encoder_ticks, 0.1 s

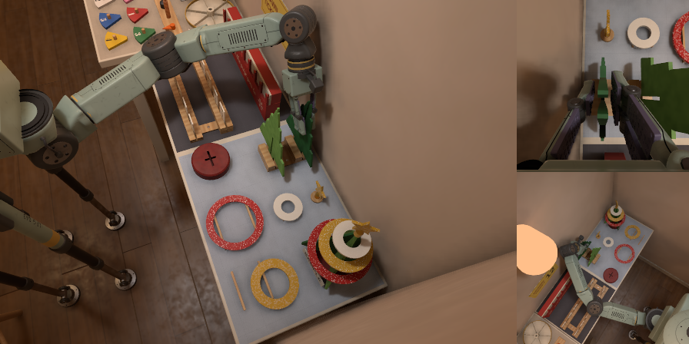R joints -26 96 64 61 74 96 47, 852 -151 145, 2 -50 -87, -100 -3 0, 21. Torso joints 515. Base. Camera 533 -574 859, 19 41 -89, 94 -34 4
1749,3140,2776,2746,2886,3141,2580,21,515,0,0,2048

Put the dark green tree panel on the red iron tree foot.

1748,3140,2776,2746,2886,3141,2580,0,515,0,0,2048
